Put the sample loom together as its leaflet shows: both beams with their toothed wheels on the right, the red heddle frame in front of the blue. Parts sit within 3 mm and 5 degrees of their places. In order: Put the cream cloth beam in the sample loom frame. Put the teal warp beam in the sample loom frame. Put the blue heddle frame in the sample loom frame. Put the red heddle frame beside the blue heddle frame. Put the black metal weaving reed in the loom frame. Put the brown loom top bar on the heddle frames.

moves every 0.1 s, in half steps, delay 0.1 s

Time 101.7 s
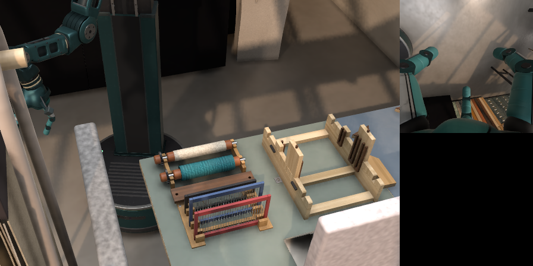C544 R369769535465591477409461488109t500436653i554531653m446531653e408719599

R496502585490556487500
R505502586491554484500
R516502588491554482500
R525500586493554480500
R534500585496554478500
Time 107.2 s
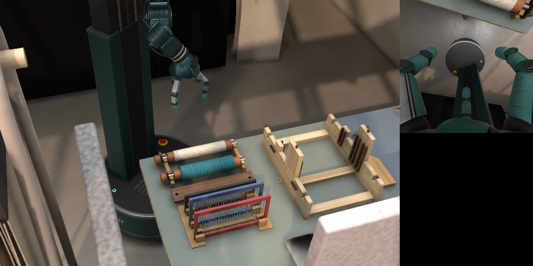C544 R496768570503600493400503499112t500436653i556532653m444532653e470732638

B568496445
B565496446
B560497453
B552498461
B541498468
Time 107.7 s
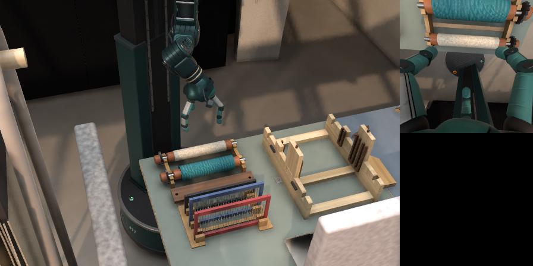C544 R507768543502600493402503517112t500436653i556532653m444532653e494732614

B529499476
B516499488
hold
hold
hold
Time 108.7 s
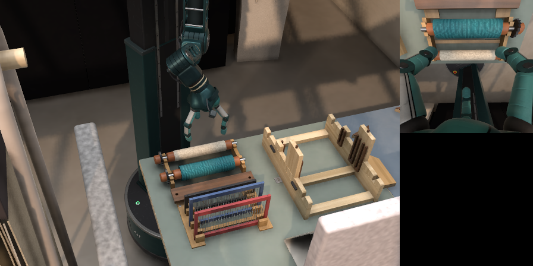C544 R510768534502600493403503523112t500436653i556532653m444532653e503732604

R498498501
hold
R500502500 B500500500
R502512499e500510500
R500528500e500526500
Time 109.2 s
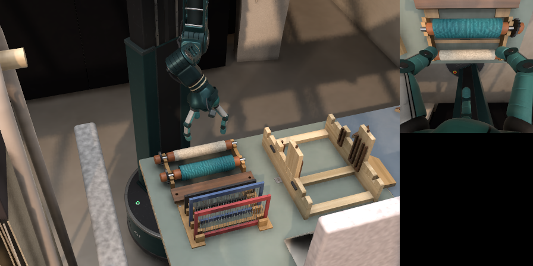C544 R509768534502600493403503523112t500436653i556532653m444532653e503732604

R500542500e500540500
R500550500e500544503
R500550500e500544503
R500542500e500544500
R500526500e500538497
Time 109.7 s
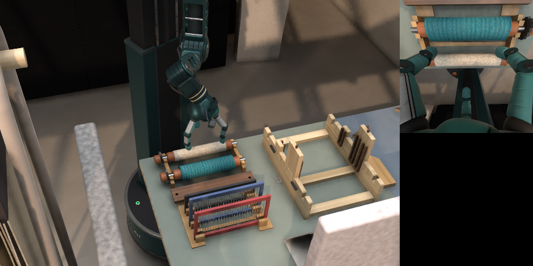C544 R509779534502600493403503523112t500436653i556532653m444532653e503741604

hold
hold
hold
hold
hold
R492514499t500507500i496498500m504498500
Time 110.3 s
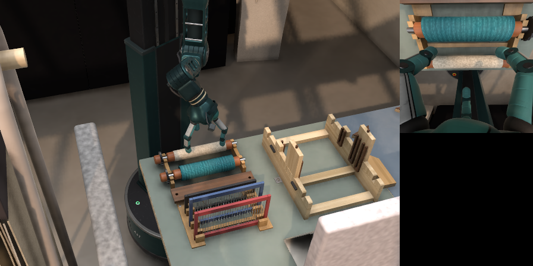C544 R510781534502600493403503523112t500436653i556532653m444532653e503745604

R483528498t500513500i491495500m509495500
R479538498502498499500t500512500i490494500m510494500
R483542498i490494500m510494500
R490548497i490494500m510494500
R497552500t500503500i490494500m510494500
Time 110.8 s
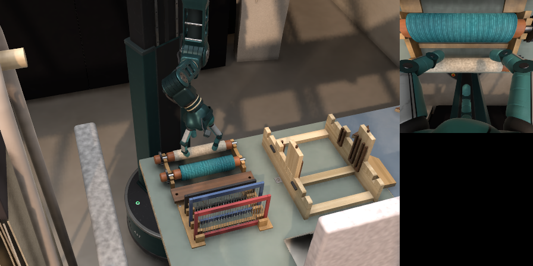C544 R506788534503600494403504522088t500449653i546526653m454526653e503745604

R501546502t500506500i490494500m510494500
R501534502t500511500i489494500m511494500
R500518500t500512500i489494500m511494500
Rt500513500i489494500m499500500
Rt500513500i489494500
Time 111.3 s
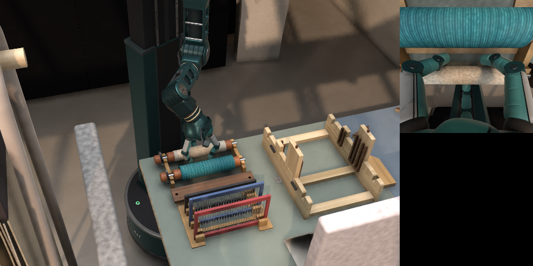C544 R506798534502600494403504522058t500460653i530517653m468519653e503745605

Rt500513500i489494500
Rt500513499i495497499
Rt500506499i496498499
Rt500503500i499499500m501499500
Rt500503498i493496497m508495498
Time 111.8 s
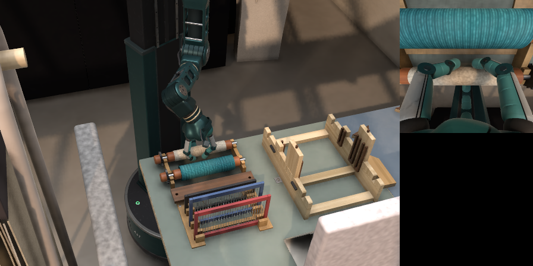C544 R506798533502600494403504522038t500479652i518510652m465520653e503745605

Rt500509496i487492494m515491496
Rt500507497i489494495m513493496
Rt500506498i490494495m514492496
Rt500505497i490494494m516491495
Rt500505497
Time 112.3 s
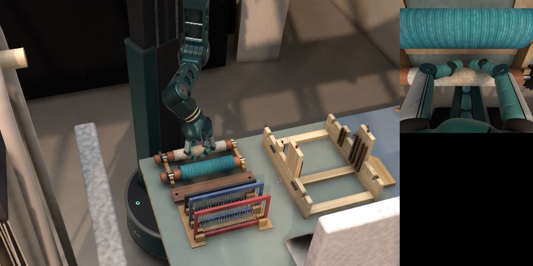C544 R506798533502600494403504522030t500484650i513507651m466519653e503745605

Rt500505498
Rt500505498i490494494m517490494
hold
Ri489494494m518490494
Rt500505498
hold
Rt500506497i489493493m519489493
hold
Ri488493493m520489493
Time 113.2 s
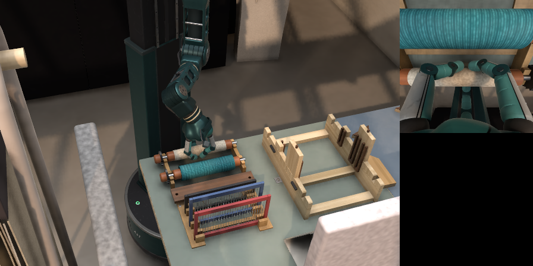C544 R506798533502600493403504522028t500486649i511507650m466520653e503745605

Rt500506497
R498496501i488493493m521488493
R498484501
R500468503t500507496i487493492m522488492
R500452503
R500440500t500506497i488493493
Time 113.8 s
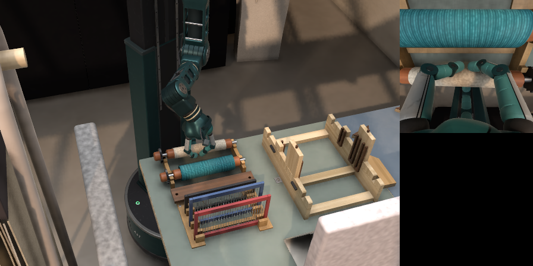C544 R506795534502600494403504522026t500487649i510506649m466520653e503745605

R500428497
R500424497
R500436500
R500456500
R500478500
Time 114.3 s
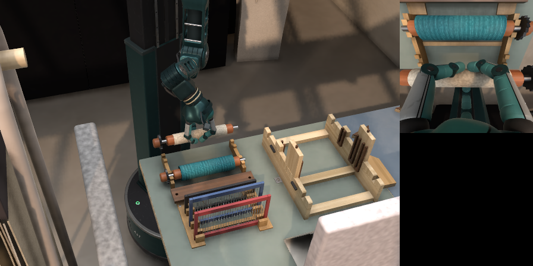C544 R506779533502600493403504522025t500488648i509505649m466520653e502745601

R500492500
hold
hold
R521498504
R546498511
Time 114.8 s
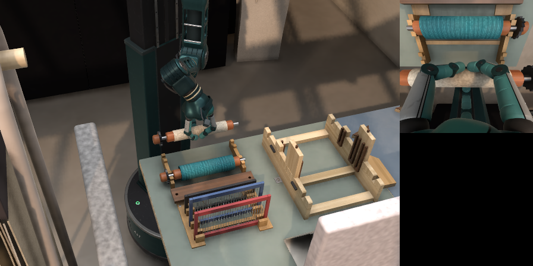C544 R506776533502600493403504522025t500488648i509505649m466520653e502745600

R575500516
R594500519
R606498521
R608498521i489494494
R610498523
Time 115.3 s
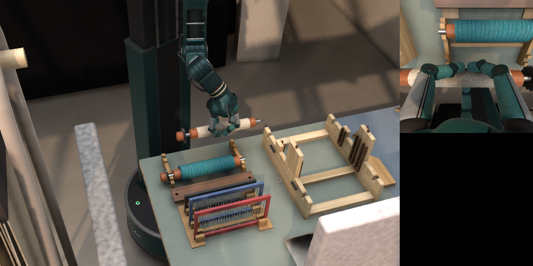C544 R527776538502600494403503522025t500488648i509505649m466520653e502745605

R610498523500502497500
R611498522
R613498520
R613498520
R611498522499500496500i488494493
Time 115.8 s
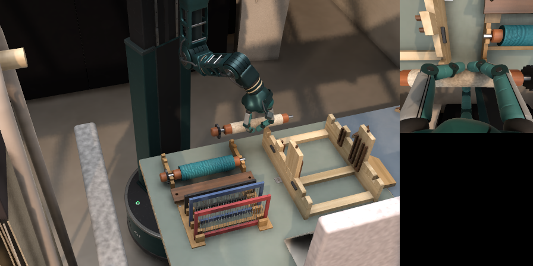C544 R555776543502600494403503523025t500488648i509505649m466520653e502745602

R611498522i488494493
R610498523i488494493
R606498521i488495493
R597498520i488495493
R578500514i488495493
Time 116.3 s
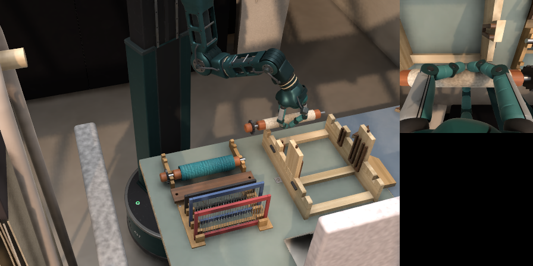C544 R583776549503600493403504523025t500488648i509505649m465520653e513744593

R558502511i488495493
R535510506i488495493
R518518504i488495493
R507516502i488495493
R503506500502500499500i488495493
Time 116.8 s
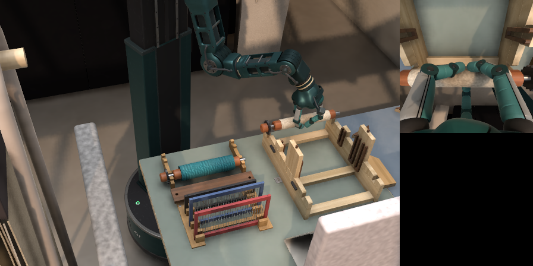C544 R594779551503600493403505523025t500488648i509505649m465520653e521743590

Ri488495493
Ri488495493
R497500500i488495493
R497508500i488495493
R499520498i488495493
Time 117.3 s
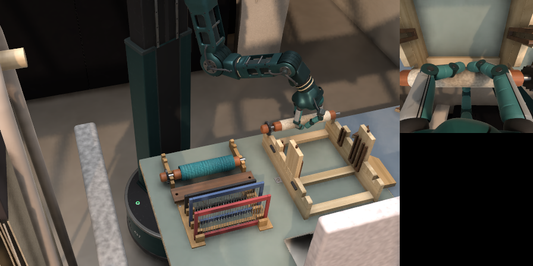C544 R594780551504600494403505523025t500488648i509505649m465520653e521743590

R499526498t500504498i488495493
R499528498i488495493
R500528500i488495493
R500528500i488495493
R500526500i488495493
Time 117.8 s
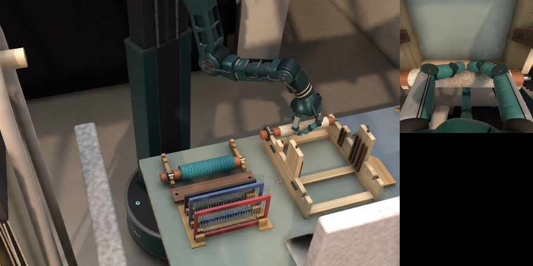C544 R594787551504600494403505523025t500488648i509505649m465520653e519743591

R498524501i488496493
R498516501i488496493
Ri488496493
Ri488496493
Ri488496493
R500500500t500503499i491497495m517490495
Rt500501500i497499499m506497499
R500500503t500499500i501500500m499500500
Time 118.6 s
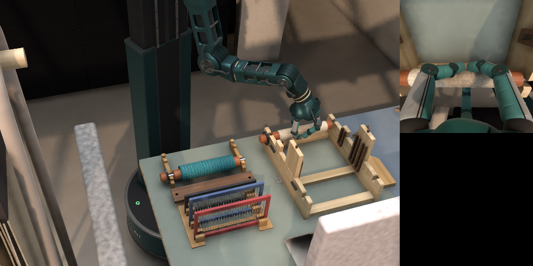C544 R594791551504600494403505523025t500488648i509505649m465520653e519743592

R500500503t500498500i501501500
Rt500498500i502501500m499500500
Rt500497500i502501500m499501500
Rt500491501i508504501m496502500
Rt500480503i521512502m492505499
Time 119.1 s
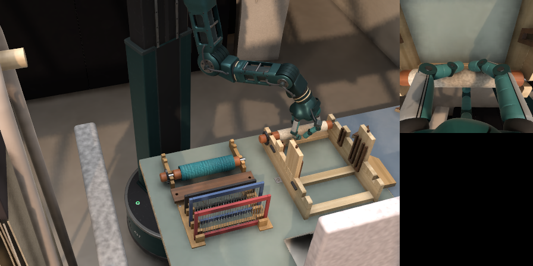C544 R594791551504600494403505523032t500485649i512507649m462522653e519743592

Rt500476503i528516502m488507499
Rt500479503i522513502m488507500
R500496500t500494501i505503501m499501500
R500478500t500495501i503502501m498501500
R499456498t500491500i506503500m494503500
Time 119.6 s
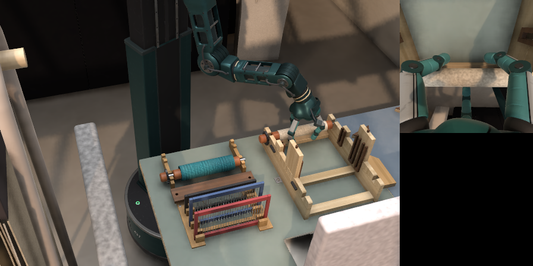C544 R594791551504600494403505523077t500459653i537522652m451528653e518743592

R495438496t500485500i512507500m488507500
R484432492t500483500i515508500m485508500
R468438484m491505500
R450452477497500500500m497502500
R436474471m502499500
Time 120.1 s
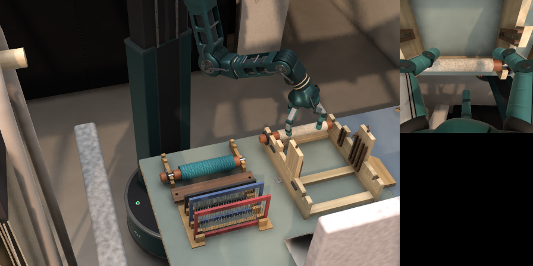C544 R590776549504600494403506523114t500439653i553530653m436537653e519743590

R425490466m503498500
R413498460498500501500m504498500
R400500457m504498500
R395500454497500502500m504498500
R394500452m504498500
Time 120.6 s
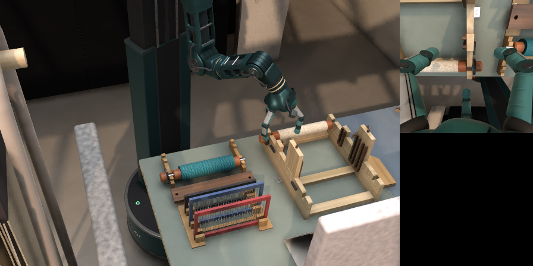C544 R568773539505600492403506523111t500438653i554531653m441534653e510745593

R394500452497500502500m504498500
R394502452497500500500
R394502452497500500500
R396500451497500502500
R397500452
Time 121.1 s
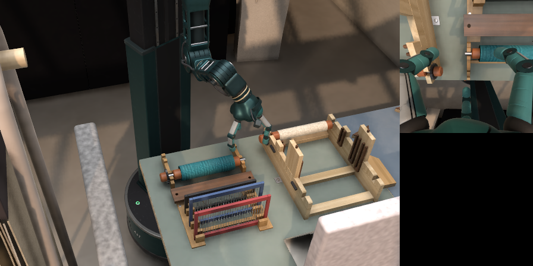C544 R541773527505599489403508523108t500438653i554531653m445532653e504745595

R401500454497500502500
R412504459
R424508465
R440524473498500501500
R453542480
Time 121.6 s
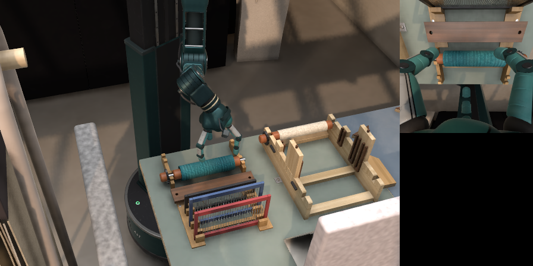C544 R518774517505599487403508522108t500438653i554531653m445532653e502745589

R470548487
R485544494
R496528498
hold
hold
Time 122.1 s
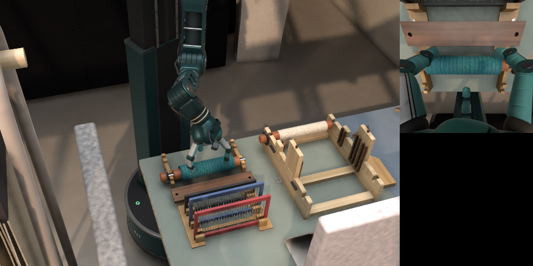C544 R512784514505599487403507522108t500438653i554531653m445532653e501745589

hold
R502516499t500503500i496498500m503498500
R502532499498500501500t500509500i491495500m508495500
R501548502t500510500i490494500m509495500
R501552502t500508500i490494500m509495500
R500546500t500505500i490494500m510494500
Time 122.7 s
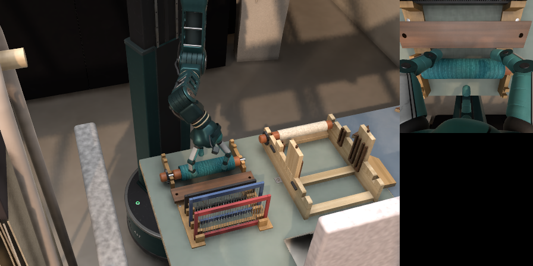C544 R513790514504599486403507522092t500446653i546527653m452528653e501745591

R500534500t500504500i490494500m510494500
R500518500t500507500i490494500m500500499
R499506498t500511500i489494500
Rt500512500i489494500
Rt500513500i491495500
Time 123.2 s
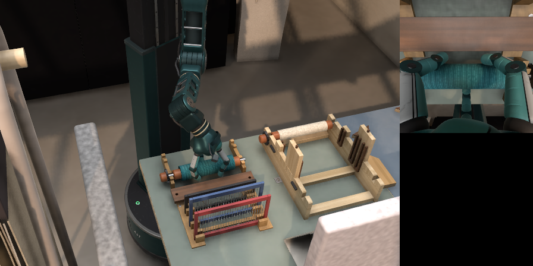C544 R513797514504599486403507522069t500457653i531518653m457525652e501745592

Rt500513500i495497500
Rt500503499i497498499m504497500
Rt500506497i489494496m513492499
Rt500510495i482490492m521488496
Rt500514495i479488490m524486494
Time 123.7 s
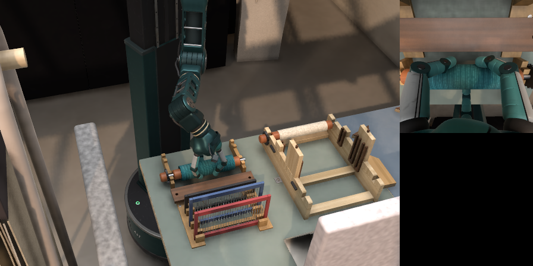C544 R513797514504599486403507522053t500471652i523513652m458524652e501745591

hold
Rt500508497
hold
hold
Ri485491492
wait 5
R501498502
R501486502
R501470502
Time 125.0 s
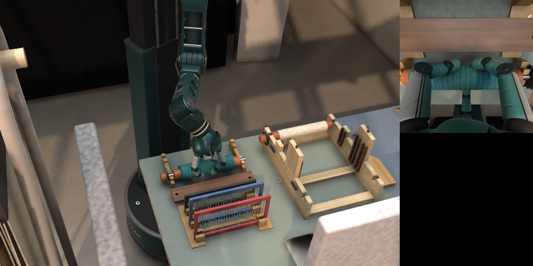C544 R513797514504599486403507522045t500478649i518510651m457525652e501745591

R500452500
R500438500t500505498
R499428498
R499426498
R499438498
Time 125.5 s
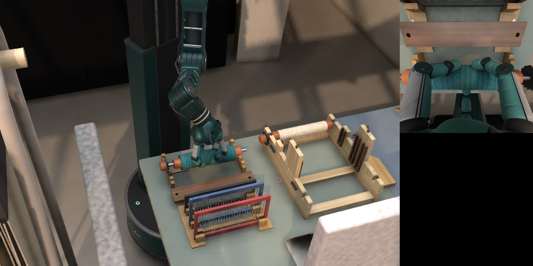C544 R513783514504599486403507522044t500479649i517510651m457525653e501745590

R500456500
R500476500
hold
hold
hold
R513480498497500500500
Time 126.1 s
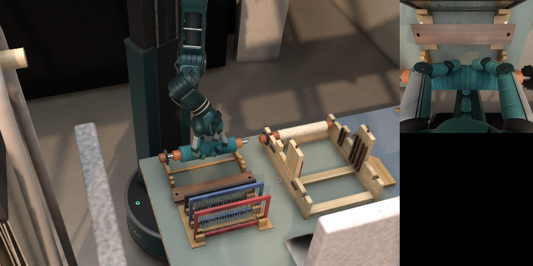C544 R513776514504599486403507522044t500479649i517510651m457525653e501744587

R528456494493498498500
R547430490489498496500
R558416487485500494500
R570412483484500492500
R577416482485500494500
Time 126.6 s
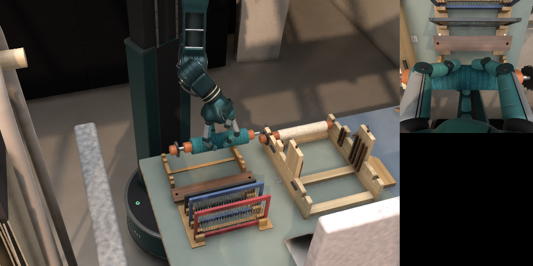C544 R523761511507597477403512521044t500479649i517510651m457525653e502744584

R589428478488500494500
R598442474491500494500
R607460472492498496500
R611476472
R614488472
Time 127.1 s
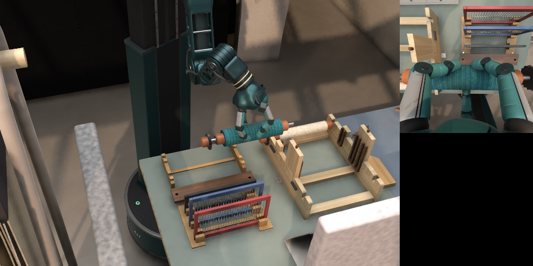C544 R547747505511594469403517519044t500479649i517510651m457525653e509741574

R613496470499500498500
R613498470
R613498470
R614498469
R614500469
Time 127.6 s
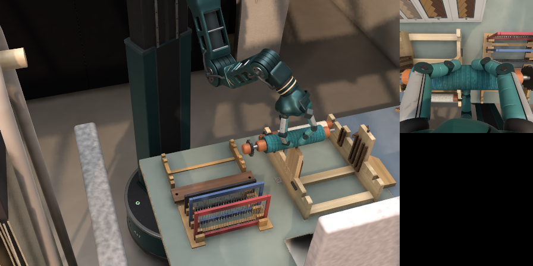C544 R576746497511594468403518519043t500480649i517510651m457525653e523734565

R613504470
R608512471
R600530473
R591548474
R572568479
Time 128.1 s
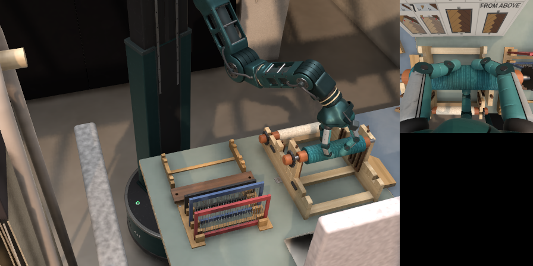C544 R604750490511594468403518519043t500480649i517510651m457525653e539724558

R552582483
R530592490
R516592495
R503576498
R496554498
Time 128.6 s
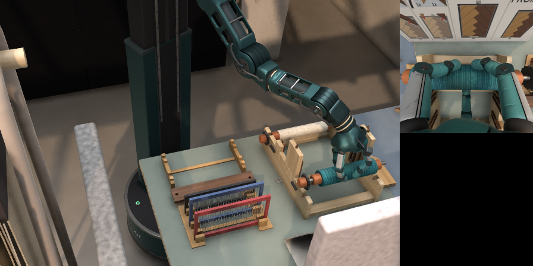C544 R616772487511594468403518519043t500480649i517510651m457525653e546718556

R494528499
hold
R497500500
hold
R497500500
R496508498
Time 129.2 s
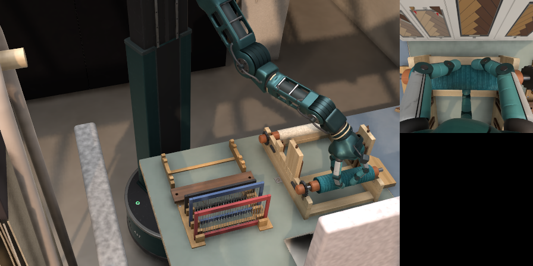C544 R615777487512594468404518519043t500480649i517510651m457525653e546718556

R496520498
R497526500
R500526500
R500528500
R500528500
